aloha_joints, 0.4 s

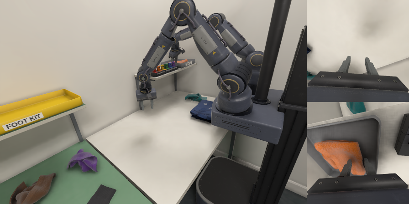R joints -26 49 -33 61 -17 61 13, 660 -234 354, 29 -32 -90, 10 95 -30, 38. L joints 0 33 -29 102 18 35 -78, 478 334 192, 20 -16 -97, 63 78 0, 44. Torso joints 551. Base. Camera -83 854 563, 64 -65 -41, -74 -66 -9
[0.000, 0.575, -0.508, 1.784, 0.320, 0.604, -1.361, 0.40, -0.459, 0.854, -0.582, 1.062, -0.304, 1.060, 0.222, 0.34, 0.551, 0.000, 0.000, 0.000]

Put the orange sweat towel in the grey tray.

[0.001, 0.575, -0.507, 1.784, 0.320, 0.603, -1.362, 0.40, -0.429, 0.826, -0.547, 1.059, -0.268, 1.061, 0.179, 0.34, 0.551, 0.000, 0.000, 0.000]
